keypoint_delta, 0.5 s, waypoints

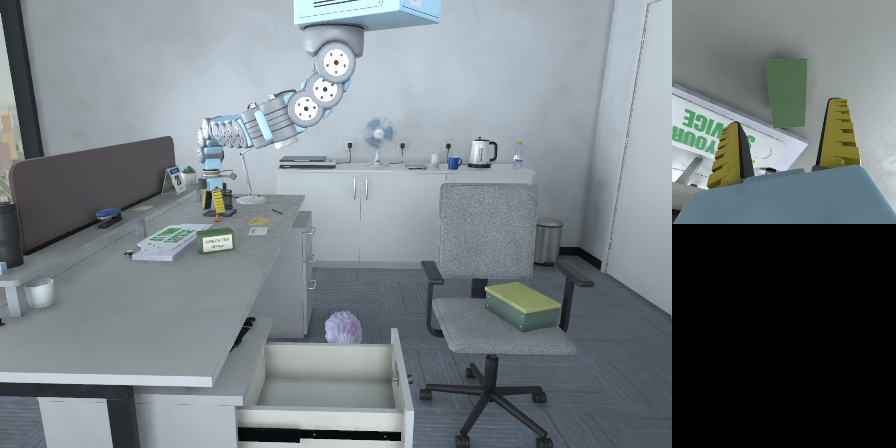R -465 397 1703, 0 100 -1, 63 -1 -77, 92. Base. Camera 1308, 0 25 97, 100 0 0

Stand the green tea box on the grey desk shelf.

R501541496516499518481500485 B500500500
